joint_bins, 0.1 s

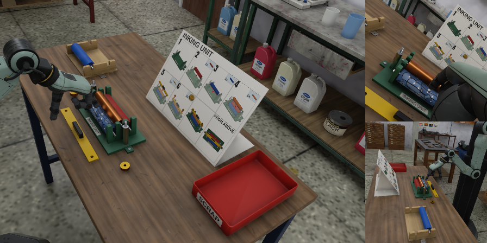R joints 48 -9 138 1 -92 -1, 353 -268 104, 0 1 -100, 69 -72 -1, 82, tips 19 -12 148, 20 125 148, 8 53 93, -14 48 79. Torso joints 704. Camera -377 -648 776, 75 4 -66, 16 -98 12

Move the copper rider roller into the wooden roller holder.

128 128 128 128 128 128 184 128 128 128 128 128 128 128 129 127 128 128 128 128
